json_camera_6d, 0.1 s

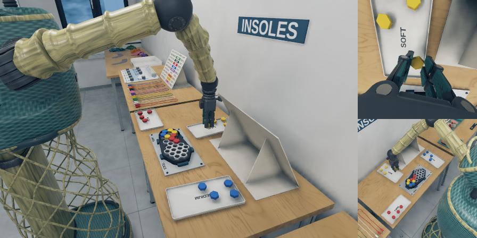R 160 20 1149, 4 88 47, 15 46 -88, 29. Base. Camera 641, -4 -88 -47
{"arm": {"position": [0.160, 0.020, 1.149], "rotation": [0.988, -0.103, 0.114, 0.149, 0.456, -0.877], "gripper": 0.029}, "base": [0.000, 0.000, 0.000]}

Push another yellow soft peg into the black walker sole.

{"arm": {"position": [0.135, 0.001, 1.124], "rotation": [0.987, -0.107, 0.122, 0.157, 0.455, -0.876], "gripper": 0.018}, "base": [0.000, 0.000, 0.000]}
